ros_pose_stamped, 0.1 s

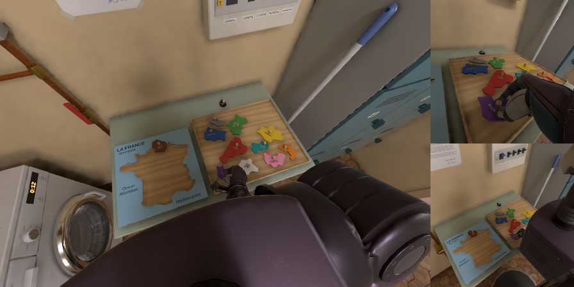R 261 -125 943, 42 28 -86, 56 -83 0, 2, tips 13 30 104, 13 50 105, 6 38 53, -8 35 48, -18 34 43. Camera 108 -23 1545, 43 -15 -89, -34 -94 0
pose: {position: {x: 0.2610, y: -0.1247, z: 0.9432}, orientation: {x: -0.924, y: -0.281, z: -0.249, w: 0.074}}
gripper: {position: 0.0015}
thumb: {thumb_x: 0.0128, thumb_y: 0.0296, thumb_z: 0.1036}
index: {index_x: 0.0133, index_y: 0.0498, index_z: 0.1046}
middle: {middle_x: 0.0055, middle_y: 0.0376, middle_z: 0.0531}
ring: {ring_x: -0.0081, ring_y: 0.0346, ring_z: 0.0482}
little: {little_x: -0.0180, little_y: 0.0342, little_z: 0.0431}

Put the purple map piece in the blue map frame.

pose: {position: {x: 0.2623, y: -0.1220, z: 0.9463}, orientation: {x: -0.920, y: -0.293, z: -0.249, w: 0.078}}
gripper: {position: 0.0000}
thumb: {thumb_x: 0.0140, thumb_y: 0.0349, thumb_z: 0.1018}
index: {index_x: 0.0143, index_y: 0.0432, index_z: 0.1025}
middle: {middle_x: 0.0055, middle_y: 0.0377, middle_z: 0.0527}
ring: {ring_x: -0.0081, ring_y: 0.0356, ring_z: 0.0472}
little: {little_x: -0.0178, little_y: 0.0345, little_z: 0.0428}
